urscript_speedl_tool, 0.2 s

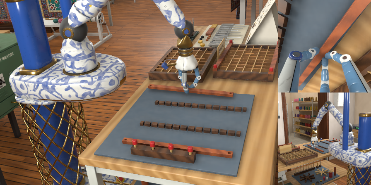R 131 641 1314, 1 100 -1, 37 1 93, 13, tips 0 -23 147, 3 7 144, -9 7 143. Base. Camera 671, -5 44 90, 99 12 0

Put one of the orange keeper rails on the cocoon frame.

speedl(in_tool([0.002, 0.006, -0.166, 0.02, 0.01, 0.05]), a=5)
rq_move(255)
set_thumb([0.000, 0.005, 0.000])
set_index([0.006, -0.003, 0.005])
set_middle([-0.010, 0.000, 0.005])
set_base([0.000, 0.000, 0.00])
